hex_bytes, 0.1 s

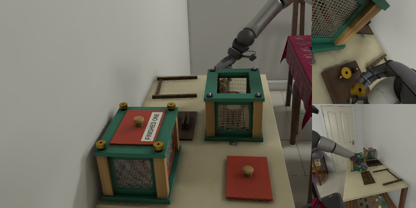R 227 607 1383, 0 100 0, -99 0 -16, 20, tips 13 23 104, 20 55 105, 5 55 105, -8 35 49. Base. Camera 661, -4 44 90, 100 9 0

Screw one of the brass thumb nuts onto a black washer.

8067F96CB800800800EF5800800800800800800800800800800800800800800800
